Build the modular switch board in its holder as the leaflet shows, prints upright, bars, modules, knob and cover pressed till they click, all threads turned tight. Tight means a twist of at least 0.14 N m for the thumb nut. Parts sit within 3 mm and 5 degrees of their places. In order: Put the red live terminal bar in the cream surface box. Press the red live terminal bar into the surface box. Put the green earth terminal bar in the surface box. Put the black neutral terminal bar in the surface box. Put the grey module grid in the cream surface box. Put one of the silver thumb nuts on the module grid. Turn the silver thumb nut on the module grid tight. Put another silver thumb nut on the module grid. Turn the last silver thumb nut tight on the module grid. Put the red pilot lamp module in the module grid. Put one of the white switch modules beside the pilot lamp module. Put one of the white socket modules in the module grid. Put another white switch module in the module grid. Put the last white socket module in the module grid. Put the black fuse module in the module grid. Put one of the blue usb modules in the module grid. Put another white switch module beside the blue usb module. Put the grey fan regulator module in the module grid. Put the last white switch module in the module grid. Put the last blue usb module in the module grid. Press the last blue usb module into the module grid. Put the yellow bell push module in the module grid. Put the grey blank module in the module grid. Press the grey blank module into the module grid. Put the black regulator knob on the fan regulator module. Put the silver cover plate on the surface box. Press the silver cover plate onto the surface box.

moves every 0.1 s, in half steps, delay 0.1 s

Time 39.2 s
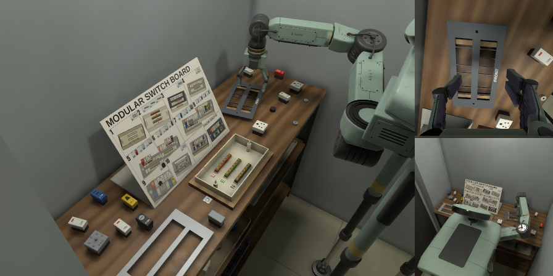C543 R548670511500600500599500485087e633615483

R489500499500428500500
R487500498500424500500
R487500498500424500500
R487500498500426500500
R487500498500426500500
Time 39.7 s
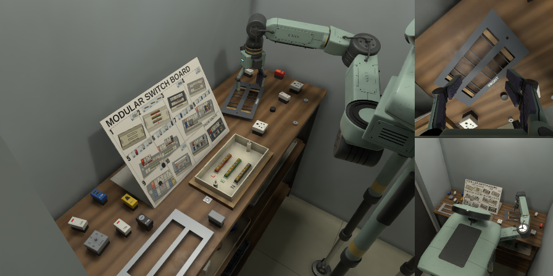C543 R545670511500600500586500551087e631620486

R486500499500424500500
R487500500500426500500
R487500498500426500500
R487500498500426500500
R486500499500426500500
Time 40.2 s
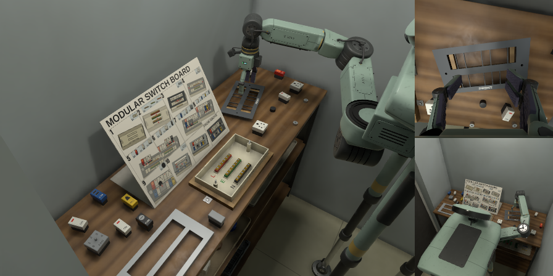C543 R541670510500600500533500595087e627624488

R486500499500424500500
R487502498500426500500
R489500499500426500500e493488498
R489500499500426500500e490486498
R487498498500426500500
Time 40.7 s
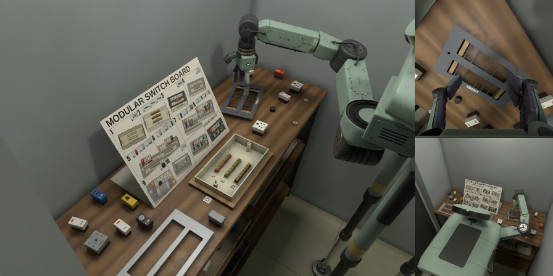C543 R538670510500600500464500593087e624624488

R486500499500424500500
R489502499500424500500
R492502499500428500500
R493502498500436500500e497486497
R492510499500458500500
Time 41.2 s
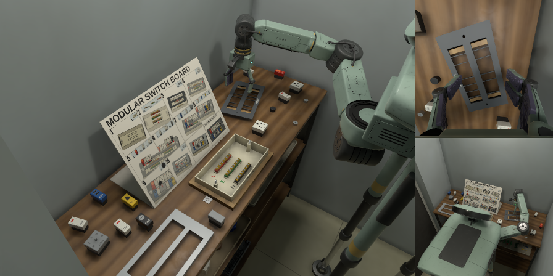C543 R535670510500600500413500548087e621625489

R492514499500478500500
R494512500
R500504500501498502500
hold
R500500500500500500500
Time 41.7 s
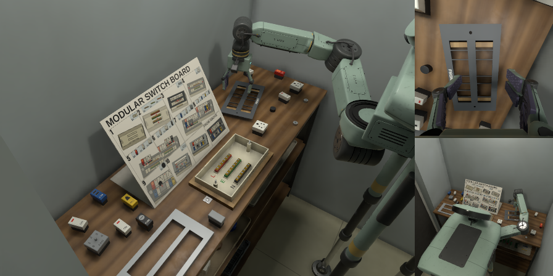C543 R534672510500600500406500534087e621626489

hold
R503492500500506500500
R508484501500514500500
R508486501500534500500
R507494502500556500500e508480493
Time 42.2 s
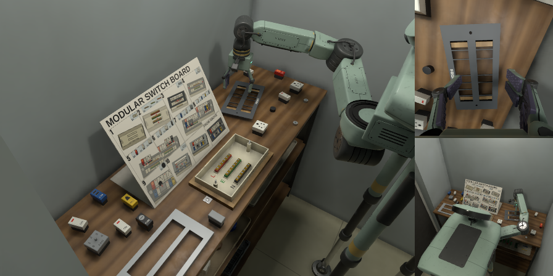C543 R535670510500600500409500542087e621624489

R507498502500568500500
R511500501500572500500
R514500501500574500500
R513500502500576500500
R511500501500576500500
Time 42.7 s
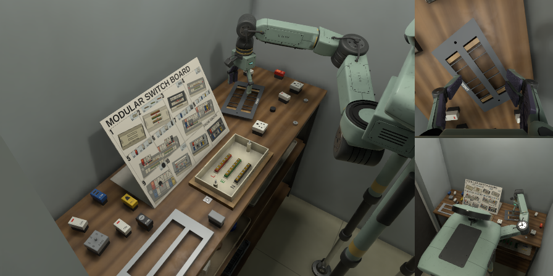C543 R537670510500600500453500588087e624619487

R514500501500574500500
R514500501500574500500
R513500502500574500500
R513500502500574500500
R511500501500574500500e513498497
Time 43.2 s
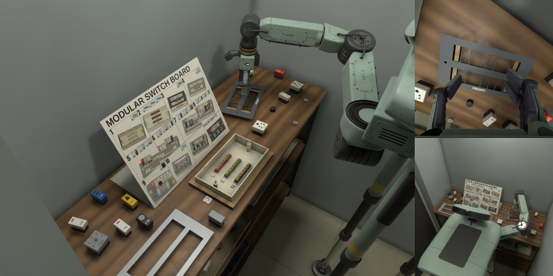C543 R541670511501600500522500597087e627614484

R514498501500574500500e514510501
R513500502500574500500e516502497
R513500502500574500500
R513500502500574500500e513500497
R514500501500574500500e514512501
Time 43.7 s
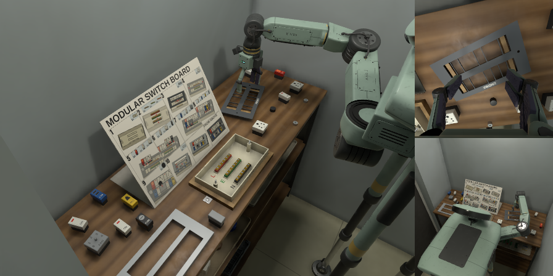C543 R544670511500600500580500560087e631614484

R514500501500574500500e513502497
R511500501500574500500
R511500501500574500500e510498497
R508502501500572500500e510512502
R507504502500564500500
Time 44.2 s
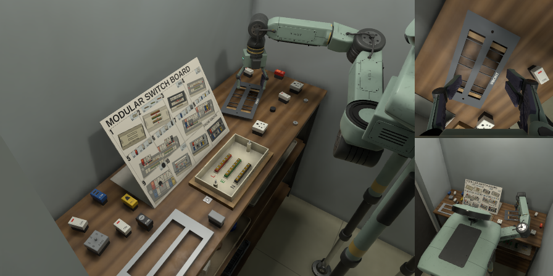C543 R548670511500600500600500500087e633614483

R507510502500542500500
R508514501500520500500
R506512500500508500500
hold
hold
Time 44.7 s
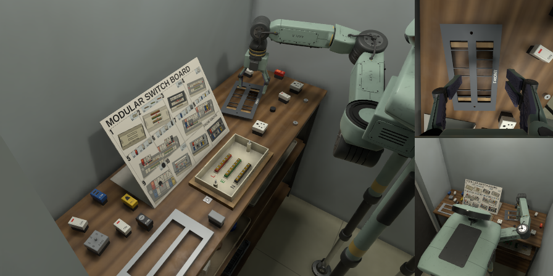C543 R549672512500600500594500466087e635615483

hold
R496490498500494500500
R492484499500486500500
R492486499500466500500
R494494500500444500500
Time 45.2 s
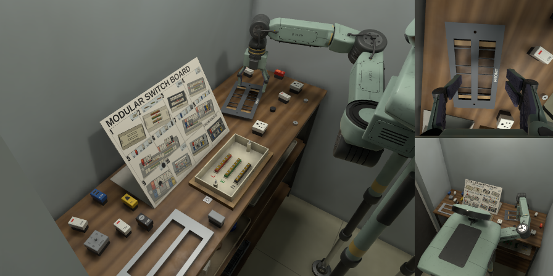C543 R548670511500600500598500479087e634615483

R492500499500432500500
R489500499500428500500
R487500498500426500500
R487500498500424500500
R486500499500424500500
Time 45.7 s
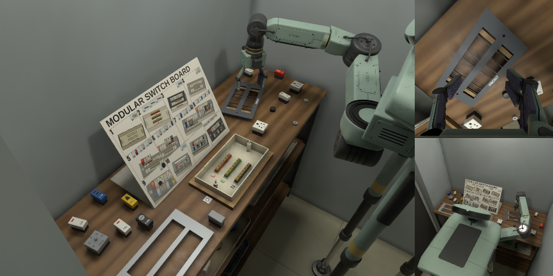C543 R546670511500600500592500538087e632618485

R486500499500424500500
R486502499500424500500
R489500499500426500500
R487500498500426500500
R486500499500426500500
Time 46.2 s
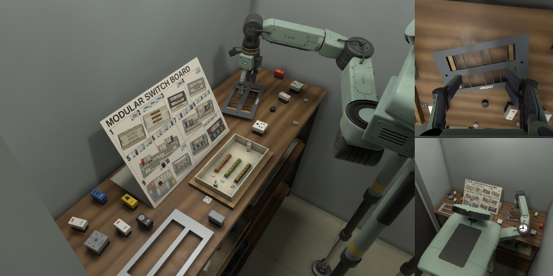C543 R542670511500600500545500589087e628623487

R486500499500426500500
R487500498500426500500
R487500498500426500500e492492499
R487500498500424500500e489488499
R486500499501424502500
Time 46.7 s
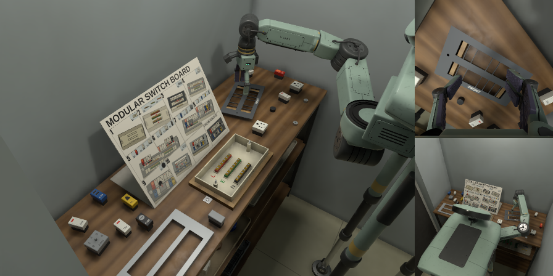C543 R538670510500600500469500595087e624624488

R486500499500426500500
R489500499500426500500
R489500499500426500500
R492502499500430500500e495486497
R493504498500436500500
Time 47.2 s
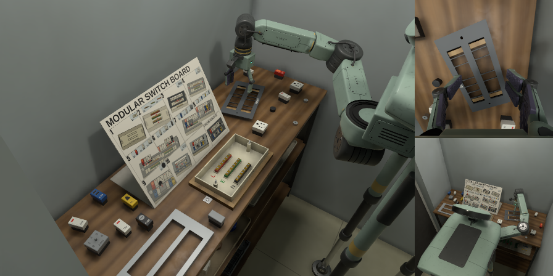C543 R535670510500600500419500558087e621627489

R493508498500458500500
R492514499500478500500
R494512500
R497506500500498500500
R500500500
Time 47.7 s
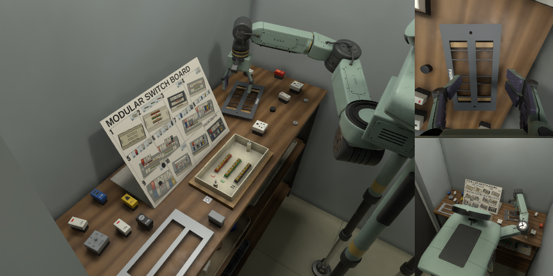C543 R533672510500600500406500534087e620626489

hold
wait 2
R500512500
R500526500
R500538500
R499546498
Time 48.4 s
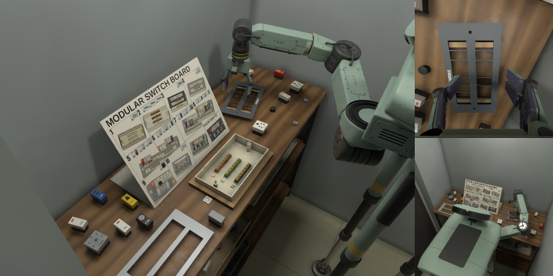C543 R533675510500600500406500534087e620627490

R499540498
R500528500
R500516500
hold
hold
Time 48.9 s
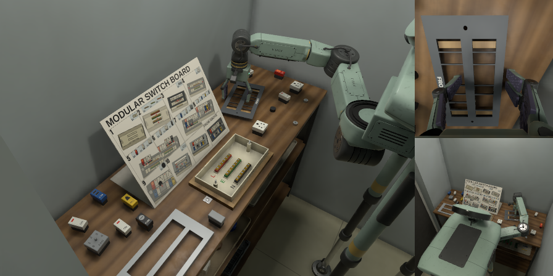C543 R533684509500600500406500534087e621632490

R502498499501500502477
hold
R500500500
hold
hold
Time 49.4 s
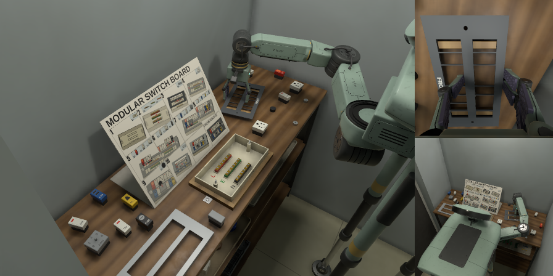C543 R533684509500600500406500534077e622632490

hold
hold
hold
R500484500
R500466497
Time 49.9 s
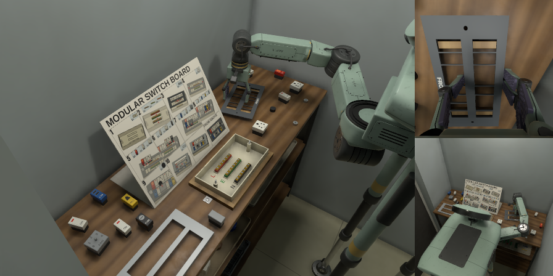C543 R533684509500600500406500534076e621631490

R505442488
R513430473
R527446445499504498500
R539470422499508498500
R542490411499508498500
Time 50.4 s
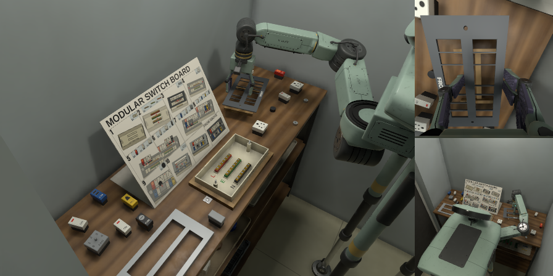C543 R536670503500600501406499535076e625625488

R543496405499506498500
R539500401497506500500e539484485
R529500399497508500500
R512500397499508498500
R495500399499508498500
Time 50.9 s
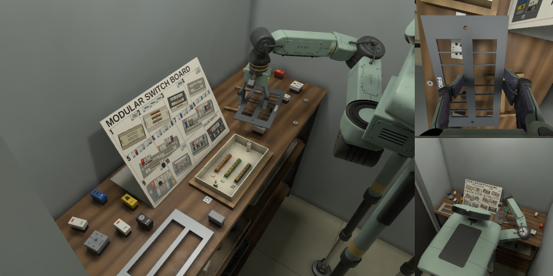C543 R547669474500600501409499543076e636619484

R475500403497508500500
R458500405497508500500
R449500410498508501500
R443502409498508501500e403498513
R443500412498508501500e396506511
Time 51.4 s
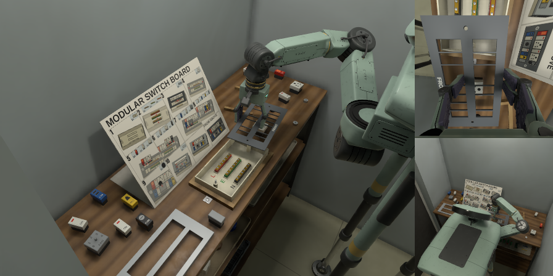C543 R538669449500600501413500549076e617613486

R440500412500506500500e388506504
R442500410500506500500e383508495
R444500411498508501500e392500485
R448500418498508501500e407490477
R453502427498506501500e409512480
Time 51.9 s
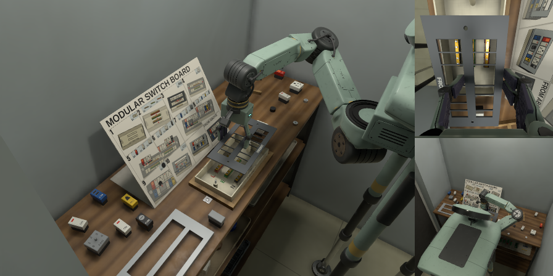C543 R522669425501600501417500555076e587613483

R467514449e433526489
R485524476e468520496
R495516494e492508499
Re497504500
R500500500
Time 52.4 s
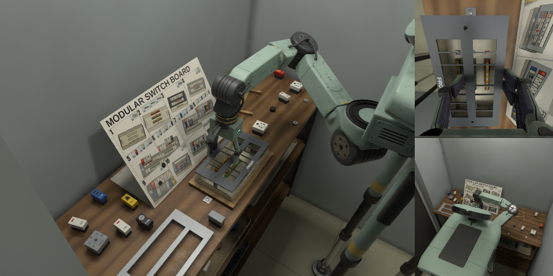C543 R516672416500600500418500557076e578617482

hold
hold
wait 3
R500506500
R502510499502500499500
R502514499
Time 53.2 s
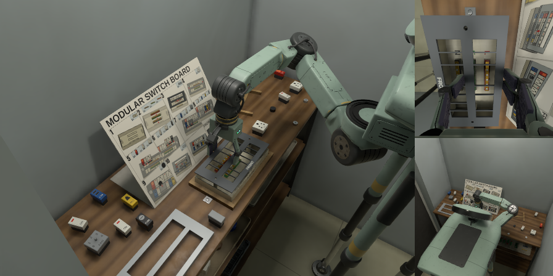C543 R516673416500600500418500557076e577617482

R500512500
R500512500
R500512500
R500508500
hold
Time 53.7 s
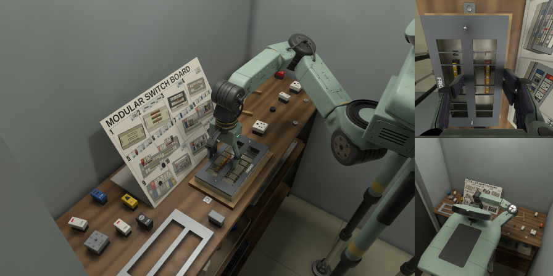C543 R516677416501600501418500557076e577618482

hold
R500500500500500500510
hold
hold
hold
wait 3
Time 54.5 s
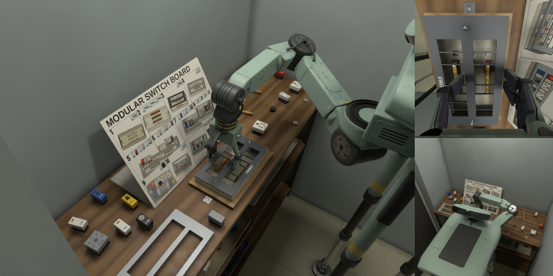C543 R516677415501600501418500557086e577618482

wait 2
R500498500
R500494500
R501480502
R505466503
R523458517500494500500
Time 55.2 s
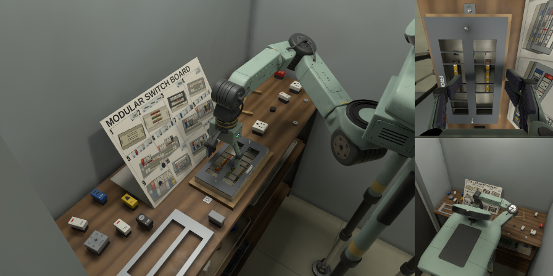C543 R517674416500600501418500557086e578617482

R544462536500486500460
R567478553500478500460
R580494566500474500460
R586500569499474498460
R587502570499474498460e630518513
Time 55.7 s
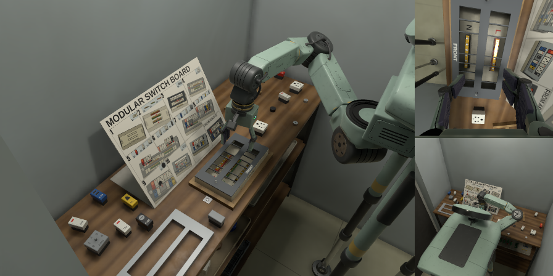C543 R530667426499600501410499544072e595620487

R587502570502472499466e635510500
R588500572502472499500e639508486
R587500570500474497500e641502474
R587500570500474497500e641488455
R586500569500472497500e636494446
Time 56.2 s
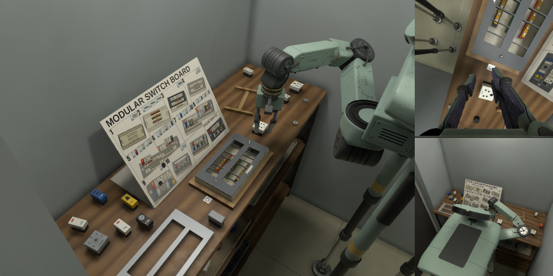C543 R556667448499600500402499518029e641623484

R590500571500472497500e628502437
R586500569499474498500e612502430
R584500570502474499500e602488420
R580502566502472499500e584492425
R572502559502474499500e563494435
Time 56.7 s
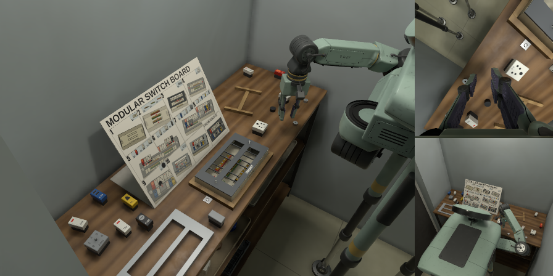C543 R577667465499600500400499495029e666624468

R547514539502484499500e542492454
R525524520e520496475
R509518508e506502492
hold
hold
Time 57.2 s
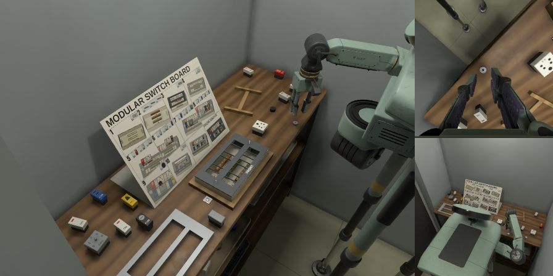C543 R589671474500600500402500483029e677623457

hold
R500516500
R501534502
R503548500
R503552500
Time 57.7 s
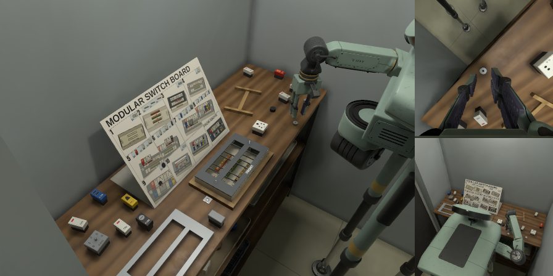C543 R589676474500600500401500483029e677626458

R502550499
R500538500
R500520500500500500500
hold
hold
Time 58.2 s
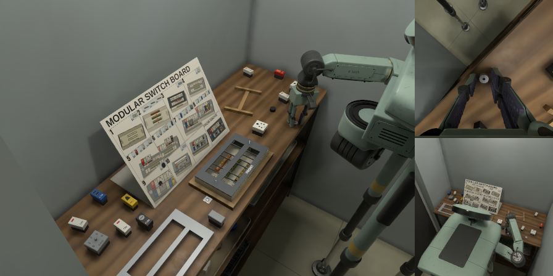C543 R589686474500600500401500483029e678631458

R500498500500500500479
hold
hold
hold
hold
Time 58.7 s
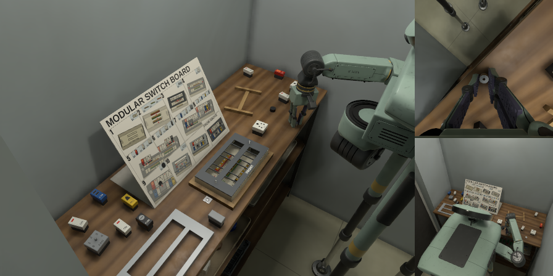C543 R589685474500600500401500483017e678630458

hold
hold
hold
R500484500
R499464498
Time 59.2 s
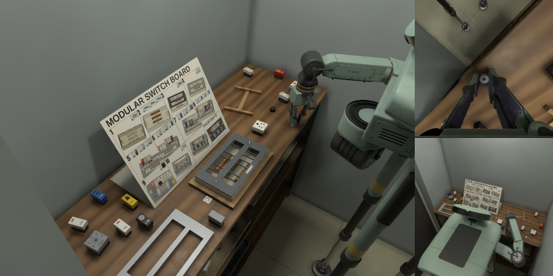C543 R589685474500600500401500483016e678630458

R496438495
R488424489500496500500e486456502
R471434472499482498500
R454454453499466498500
R438478437500456500500
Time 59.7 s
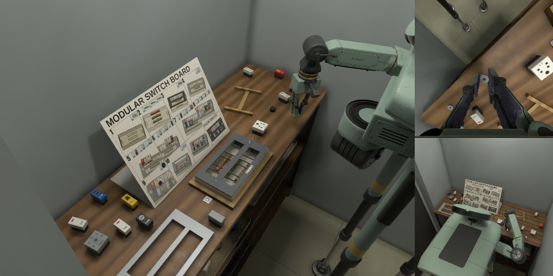C543 R585669469500600501403500474016e672621462

R429494429498450501500
R426502426498450501500e418480558
R425502425498450501500e405476555
R425500422498448501500e392476553
R425500422498448501500e386478548
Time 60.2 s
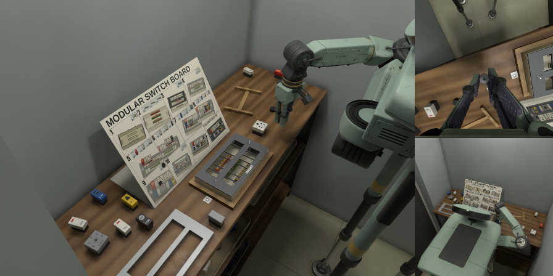C543 R565667450500600501425501434016e648615477

R426502424498450501500e379478538
R425500425498450501500e370488533
R424500423498448501500e351516536
R424500423498450501500e349520524
R424502423498450501500e358504503
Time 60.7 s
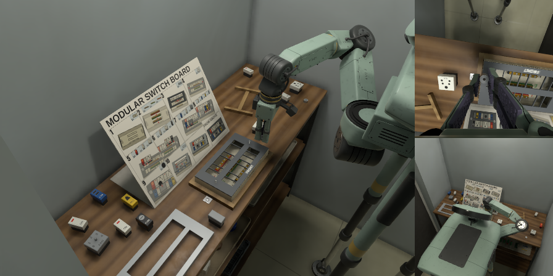C543 R545667429500600500464500407016e611614486

R424500423498450501500e366492486
R426500424498450501500
R425500425500450503500
R425500425500450503500
R426500426500450503500
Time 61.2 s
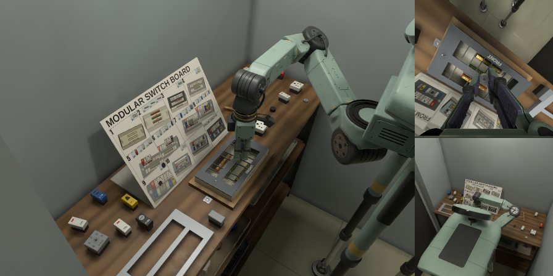C543 R525667409500600500510500401016e576613479

R430502431498450501500
R441504440498454501500
R460514460500472503500
R479522481e479504484
R492516494e495498494
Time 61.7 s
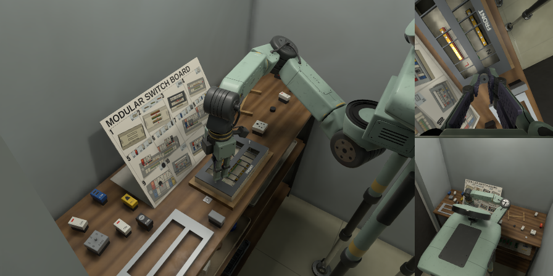C543 R510669393500600500545500411016e558615470

R497506500500500500500
hold
hold
hold
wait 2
R501506502
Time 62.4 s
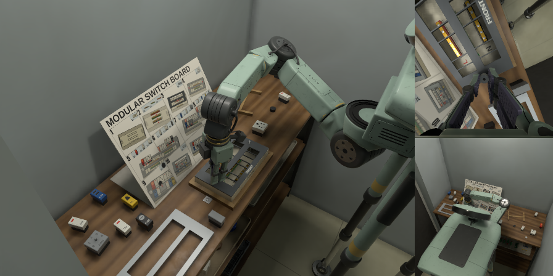C543 R509671393500600500545500411016e558615469

R503512500
R501514502
R500514500
hold
hold
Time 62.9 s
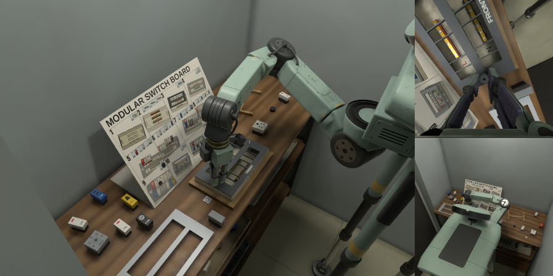C543 R510674393500600500545500411016e557616470

hold
R500500500500546500504
R500500500500590500500e503496500
R502500499500606500500e501500502
R502500499500610500500e497510503
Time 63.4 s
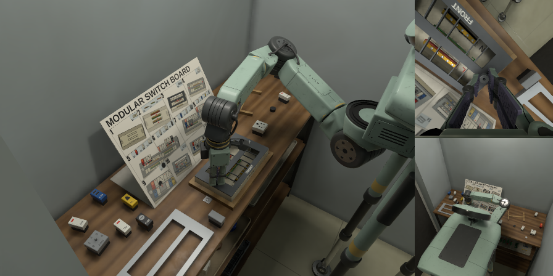C543 R510674393500600500494500400017e558615470

R502500499500610500500
R502500499500608500500e503494500
R500500500500610500500e501500502
R500500500500610500500e498508504
R500500500500612500500e501500502
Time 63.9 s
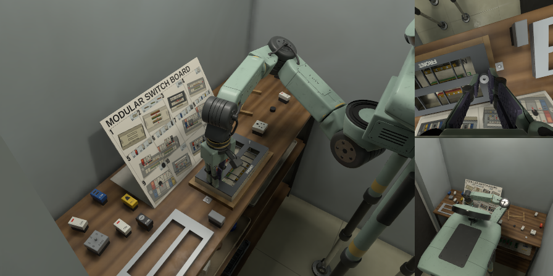C543 R510674393500600500411500454017e558615470

R502500499500608500500e498504501
R502500499500608500500e498504501
R500500500500610500500e502494499
R499500498500612500500e500500500
R499500498500610500500e499500498
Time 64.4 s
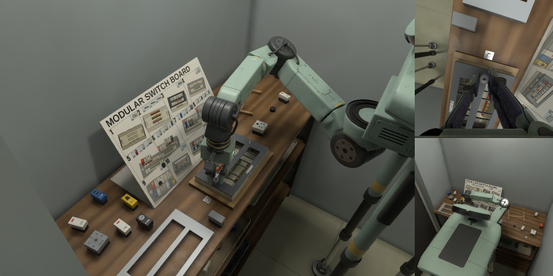C543 R510674393500600500415500552017e558615470

R499500498500608500500e497506500
R499500498500610500500
R499500498500608500500e499500498
R500500500500608500500e499502498
R500500500500610500500e496510501
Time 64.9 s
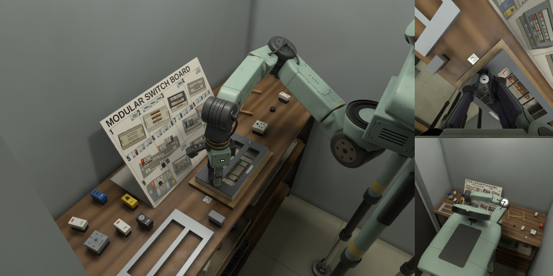C543 R510674393500600500500500600017e558615469

R500500500500608500500e499498498
R498500501500610500500e499500498
R498500501500610500500e500498497
R498500501500610500500e499502498
R498500501500610500500e499500498
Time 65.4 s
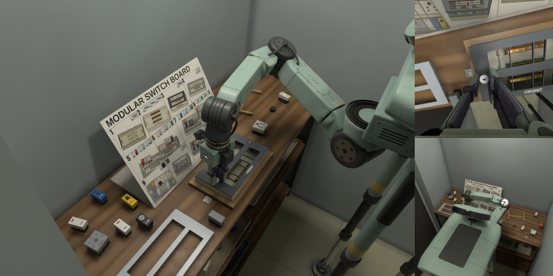C543 R510674393500600500579500561017e558615470

R500500500500610500500
R500500500500604500500e510470494
R500500500500564500500
hold
hold
